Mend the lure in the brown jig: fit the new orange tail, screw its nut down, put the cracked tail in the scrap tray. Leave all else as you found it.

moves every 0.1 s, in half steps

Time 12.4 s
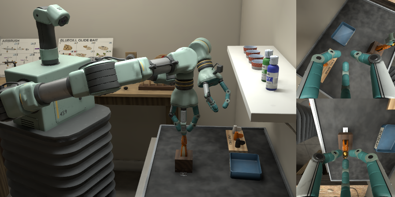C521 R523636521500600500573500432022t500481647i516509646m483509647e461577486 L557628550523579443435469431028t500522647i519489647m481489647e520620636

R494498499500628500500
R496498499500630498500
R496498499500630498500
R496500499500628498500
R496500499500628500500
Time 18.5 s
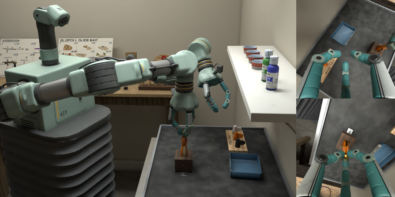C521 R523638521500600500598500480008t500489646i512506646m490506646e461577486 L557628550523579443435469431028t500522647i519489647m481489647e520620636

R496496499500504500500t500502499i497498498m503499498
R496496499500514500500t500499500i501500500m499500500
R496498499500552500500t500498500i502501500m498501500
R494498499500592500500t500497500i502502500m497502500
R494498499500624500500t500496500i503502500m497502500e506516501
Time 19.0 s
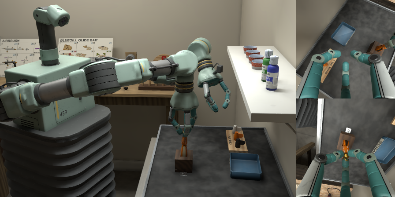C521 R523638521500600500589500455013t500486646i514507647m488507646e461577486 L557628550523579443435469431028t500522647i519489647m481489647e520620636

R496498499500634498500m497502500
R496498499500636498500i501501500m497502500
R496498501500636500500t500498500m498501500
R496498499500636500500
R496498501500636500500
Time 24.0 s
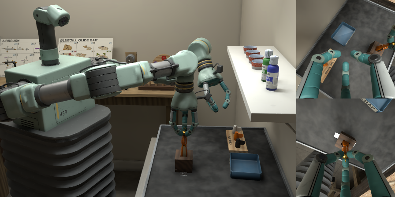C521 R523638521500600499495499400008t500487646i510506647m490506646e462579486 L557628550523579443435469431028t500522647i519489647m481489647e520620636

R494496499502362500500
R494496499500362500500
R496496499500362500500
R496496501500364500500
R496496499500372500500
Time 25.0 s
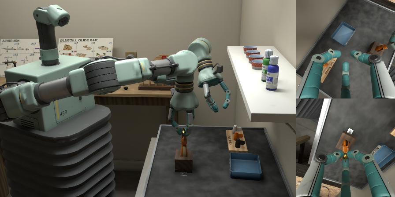C521 R523638521500600500598500482008t500487646i510506646m490506646e461576486 L557628550523579443435469431028t500522647i519489647m481489647e520620636

R496496499500504500500t500504498i494496497m505497497
R496496499500514500500t500500499i499500500m501500500
R494496499500552500500t500499500i501501500m499501500e504514501
R494498499500594498500t500498500i502501500m498502500
R494498499500624498500t500496500i503502499m497502499
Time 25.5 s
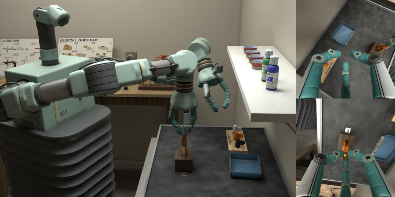C521 R523638521500600500590500457012t500485646i512507647m488507646e461577486 L557628550523579443435469431028t500522647i519489647m481489647e520620636

R496498499500634500500
R496498501500636500500t500499500i504502500m497501500
R496498501500636500500t500499500
R496498501500636498500i502501500m498501501
R496498499500638498500
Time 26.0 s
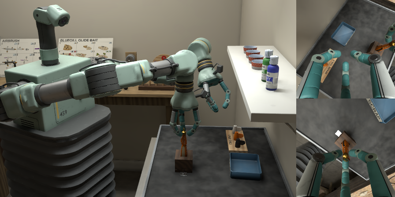C521 R523638521500600500500500400020t500482646i516509647m485509646e461579486 L557628550523579443435469431028t500522647i519489647m481489647e520620636

R496498499500638500500e507520503
R496496499500638500500
R496496499500636500500
R496498499500636498500
R496498499500636498500
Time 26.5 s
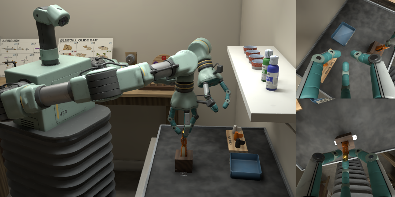C521 R523638521499600500420499441021t500482646i516509646m484509647e462581485 L557628550523579443435469431028t500522647i519489647m481489647e520620636

R496498499500636500500
R496496501500638500500
R496498501500638500500
R494498501500636500500e507524503
R494498499500636500500
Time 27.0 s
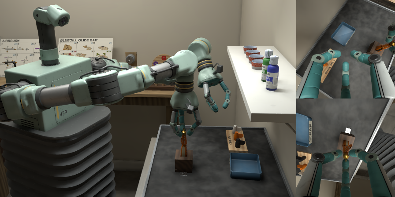C521 R523638521500600500408500540021t500482646i516509646m484509647e463584484 L557628550523579443435469431028t500522647i519489647m481489647e520620636

R496498499500636500500
R496498499500638500500
R496498499500636500500
R496498499500636500500
R496498499500636500500
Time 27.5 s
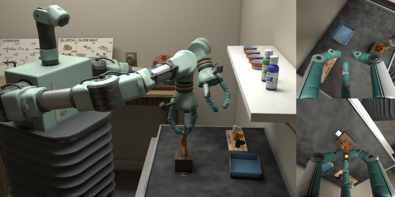C521 R523638521500600501497499600021t500482646i516509646m484509647e463588484 L557627550523579443435469431028t500522647i519489647m481489647e520620636

R496498499500638500500
R496498499498638500500e506526507
R496496499498636500500
R496498501500636500500
R496498501500628498500t500503500i497498500m504498500
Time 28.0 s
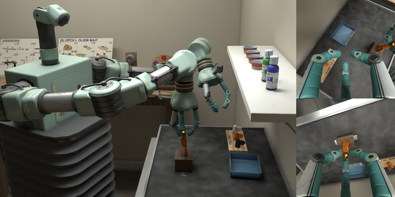C521 R523638521500600500585500553021t500482646i516509646m484509647e464592484 L557628550523579443435469431028t500522647i519489647m481489647e520620636

R496498501500588500500t500504500i496498500
R496496499500532500500m504498500
R496498499500462500500t500504500i496498500m505497500
R496498499500408498500t500504500i496498500
R496498499500376500500i496498500m505497500
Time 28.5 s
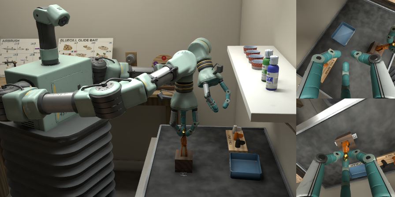C521 R523638521500600500582500557011t500487647i512507647m489506648e464593484 L557628550523579443435469431028t500522647i519489647m481489647e520620636

R496496499500364500500t500502499i497498498m504498498
R496498499500364500500t500505497i492495495m509495494
R496498499500362500500t500509495i488492492m513493491e499486506
R496498499500364500500i489492493
R496496499500364500500m512494493
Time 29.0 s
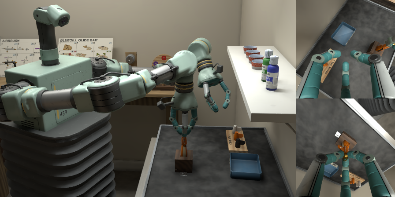C521 R523638521500600500492500600008t500487646i510507646m490505646e463588484 L557628550523579443435469431028t500522647i519489647m481489647e520620636

R496494499500364500500i490492494
R496496499500362500500
R496496499500362500500
R496496499500362500500
R496496499500364500500e502494508
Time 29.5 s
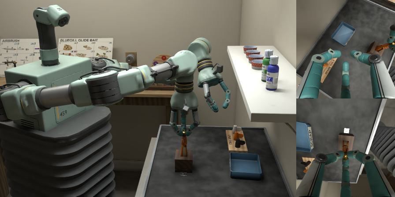C521 R523638521500600500410500543008t500487646i510507646m491506646e462584484 L557628550523579443435469431028t500522647i519489647m481489647e520620636

R496496501500364500500
R496496501500364500500
R496496501500362500500
R496496499500362500500i490491494m510494494
R496496499500364500500
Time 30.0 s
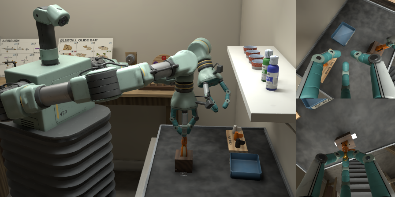C521 R523638521500600500417499444008t500487646i511506646m491506646e462581485 L557628550523579443435469431028t500522647i519489647m481489647e520620636

R496496499500364500500
R496496499502364500500
R496496499500362500500
R496496499500362500500
R496496501500364500500
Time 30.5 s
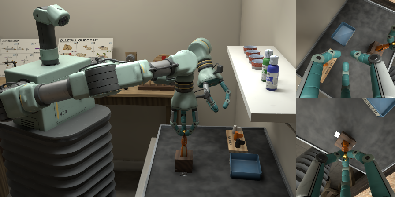C521 R523638521500600499506499400008t500487646i511506646m491506646e461578485 L557628550523579443435469431028t500522647i519489647m481489647e520620636

R496496501500364500500e504504507
R496496501500364500500
R494496499500362500500
R494496499500362500500
R494496499500370500500
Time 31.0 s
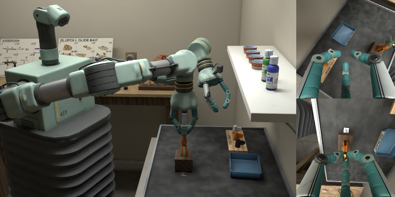C521 R523638521500600500589500454008t500487646i511506646m491506646e461577486 L557628550523579443435469431028t500522647i519489647m481489647e520620636

R496498499500410500500
R496498499500454500500
hold
Rt500509495i491491493m509493494
hold
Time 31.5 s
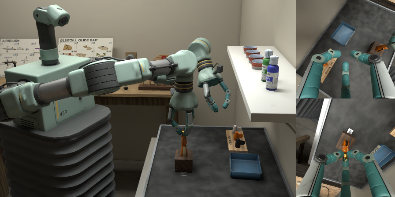C521 R523638521500600500598500483008t500487646i511506646m491505646e461577486 L557628550523579443435469431028t500522647i519489647m481489647e520620636

Rt500507496i493493495m507495496
R496496499500504500500t500503499i497498499m503499499
R496496499500514500500t500499500i501501500m500501500
R496496499500552500500t500498500i502502500m498502500
R496498499500592500500t500497500i503502500m497502500
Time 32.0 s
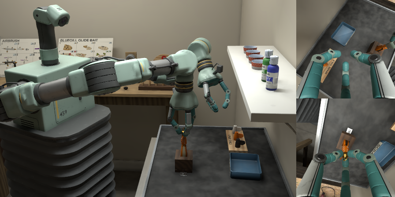C521 R523638521500600500594500466013t500484646i513507646m489506646e461577486 L557628550523579443435469431028t500522647i519489647m481489647e520620636

R496498501500622500500t500497500i503502500m497502500
R496498499500630500500t500498500m496502500
R496498499500632500500m497502500
R496498499500634500500i501501500e507518503
R496498499500634500500
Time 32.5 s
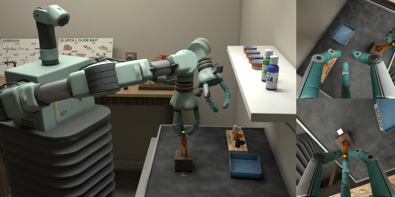C521 R523638521499600500523500403020t500482646i515509646m485509646e461578486 L557628550523579443435469431028t500522647i519489647m481489647e520620636

R496498499500634498500t500499500
R496498499500634498500
R496496501500634498500
R496496501500634500500
R496498499500634500500
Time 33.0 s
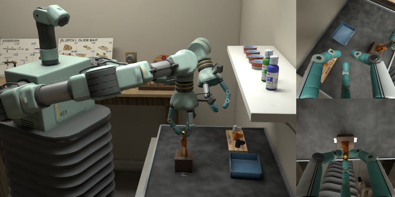C521 R523638521500600500437500422021t500481646i516509646m484509647e462580485 L557628550523579443435469431028t500522647i519489647m481489647e520620636

R494498499500634500500
R496498499500634500500e507520503
R496498499500632500500
R496498499500632500500
R496498499500634500500
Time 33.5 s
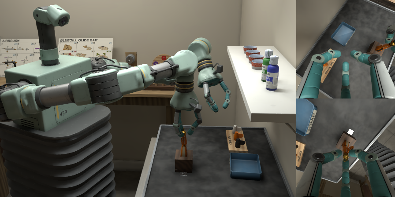C521 R523638521500600500402500522021t500481646i516509646m484509647e462583484 L557628550523579443435469431028t500522647i519489647m481489647e520620636

R494498501500634500500
R496498499500634500500
R496498499500634500500e507524503
R496498499500634500500
R496498499500634500500
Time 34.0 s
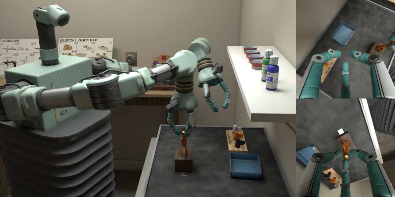C521 R523638521500600501459499591021t500481646i516509646m484509647e463587484 L557628550523579443435469431028t500522647i519489647m481489647e520620636

R496496499498632500500
R496498501500624500500t500503500i497498500m503498500
R496498501500584500500t500504500i496498500m504498500
R496498501500532498500t500504500i496498500m504497500
R496496499500464500500t500504500i496498500m504497500
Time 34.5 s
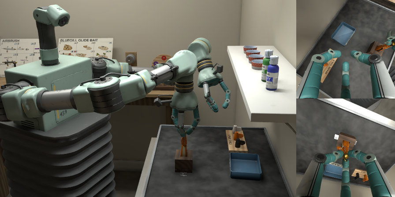C521 R523638521500600500531500595013t500485646i512507647m488507647e463589484 L557628550523579443435469431028t500522647i519489647m481489647e520620636

R496496499500410500500t500504500i496498500m504497500
R496496499500378500500t500500501i498499500m501500500
R496498499500368500500t500503498i496497497m505498497
R496498499500368500500t500507496i491494494m510495494e499494506
R496498499500368500500t500510494i489492492m513493492
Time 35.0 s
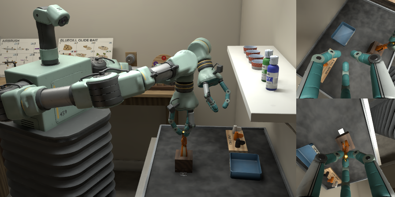C521 R523638521499600500445500584009t500487646i510507646m490506646e463586484 L557628550523579443435469431028t500522647i519489647m481489647e520620636

R496496499500368500500
R496496499500366500500t500509496i490492494
R496496499502366500500m510493494
R496496499502368500500
R496496499502368500500
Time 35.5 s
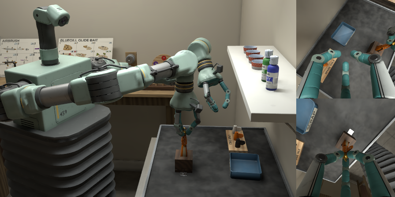C521 R523638521499600500400499498008t500487646i510507646m490506646e462583484 L557628550523579443435469431028t500522647i519489647m481489647e520620636

R496496501500368498500
R498496500500366498500
R496496501500366500500
R496496499500368500500
R496496499500368500500
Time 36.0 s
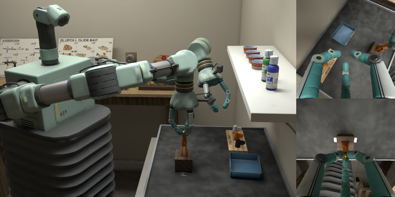C521 R523638521500600500440499420008t500487646i510507646m490506646e462579485 L557628550523579443435469431028t500522647i519489647m481489647e520620636

R496496499500368500500e501500506
R496496499500366500500
R496496499500366500500t500509495i491491494
R494496499500366500500
R496496499500368500500
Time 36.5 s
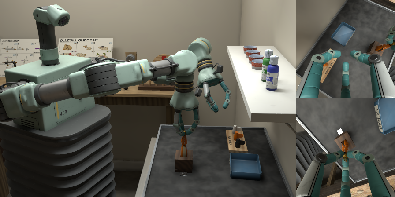C521 R523638521500600499546499411008t500487646i510506646m490506646e461578486 L557628550523579443435469431028t500522647i519489647m481489647e520620636

R496496501500368500500
R496496499500368500500
R496498499500374500500
R496494499500412500500i490493494m508493494
R496490499500456500500
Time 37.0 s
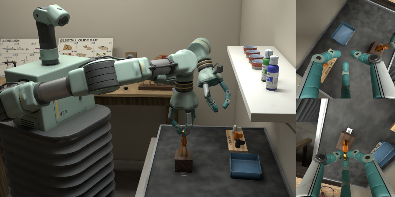C521 R523637521500600500597500477008t500486646i511505646m491506645e461576486 L557628550523579443435469431028t500522647i519489647m481489647e520620636

R496484501500488500500
R496478499
R494476501
R494476499m507493495
R496484499
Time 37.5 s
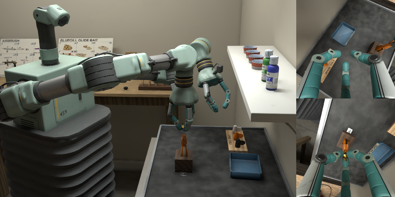C521 R523633521500600500598500480008t500486646i511505646m491505645e460574487 L557628550523579443435469431028t500522647i519489647m481489647e520620636

R496490499
hold
hold
R485496487503500495500 L486498491503490504500
R470492473506502491500 L474500481508480509500
R452492453511504482500m507492496e455508391 L461500467511470514500
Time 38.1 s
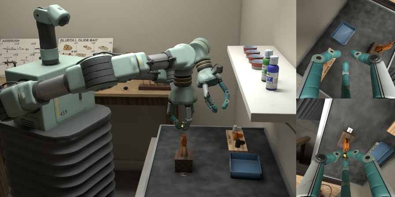C521 R522633520501600500598499479008t500486646i510505646m491505645e458573483 L557628549524580444437469429028t500522647i519489647m481489647e520619635

R435494440515506474500 L453500459514466518500
R427502429520506467500 L450502457516462519500
R424508428522506465500 L451502459516462519500
R423512432521506463500 L453502460516462519500
R426512435520506465500 L454502462514462520500e514454436
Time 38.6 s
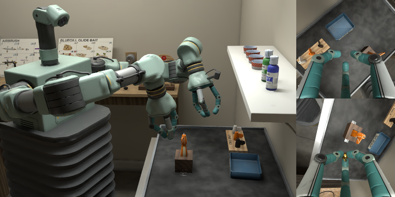C521 R508633505526596514594478473008t500486646i510505646m490505646e440579451 L546629540525589462466471410028t500522647i519489647m481489647e524613622

R428512439520506467500 L454504462515460522500e512444436
R433512442518506470500 L454502462516460519500e508440439
R443510450515504474500 L453504460516462519500e505448434
R455506460512504479500 L453502460516462519500e502452428
R468506472509502486500 L453504460515462522500e499464425
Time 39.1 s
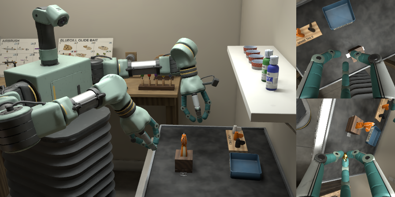C521 R495636493547585524586462465008t500486646i510505646m490505646e416590431 L536631532520596480498480402028t500522647i519489647m481489647e526601609

R478504482506502491500 L456504462515462522500e496466429
L456504464514462520500e494470428
L458504464514462520500e492478428
R498498502 L461504467514464518500e490482433
L465502470511470516500e490484443
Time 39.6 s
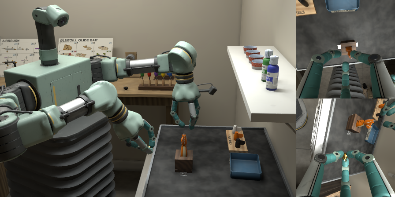C521 R493636491551582526584459463008t500486646i510505646m490505646e411593429 L527632524508600495529493405028t500522647i519489647m481489647e524595594

L471502479509478513500e491486457
Rt500511495i492493495 L481500487506484507500
L489500494503492504500
hold
R498496502
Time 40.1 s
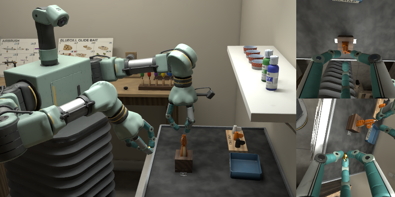C521 R493636491551582526584459464008t500486646i510505646m490505646e411593429 L523633520502600501540500408028t500522647i519489647m481489647e523593588

hold
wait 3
R501498504 L499498506
hold
hold
hold
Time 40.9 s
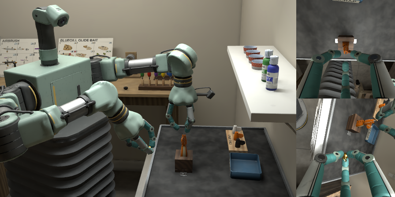C521 R493636491551582526584459464008t500486646i510505646m490505646e411593429 L523633521502600500540499408028t500522647i519489647m481489647e523593589

R498498502500500498500 L498498502
hold
L498500502
L498514502
L496530503
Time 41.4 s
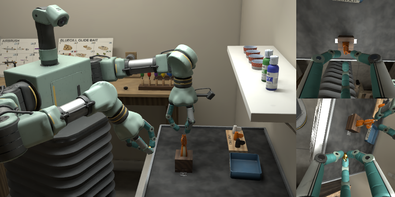C521 R493636491552582526583459464008t500486646i510505646m490505646e411594429 L523634521502600500540500408028t500522647i519489647m481489647e523593589

L496542503
L496546503
L498538502
L498528502
L498512502
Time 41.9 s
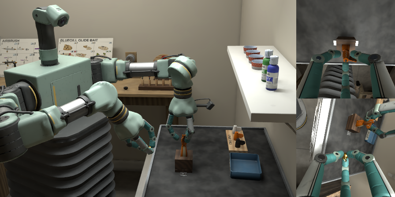C521 R493636491552582526583459464008t500486646i510505646m490505646e411594429 L523643521502600500540499408028t500522647i519489647m481489647e524600589

hold
hold
Lt500496500i496502500m504502500
Lt500495500i496503500m505503500
Lt500495500i496503500
Lt500495500i495503500m505503500
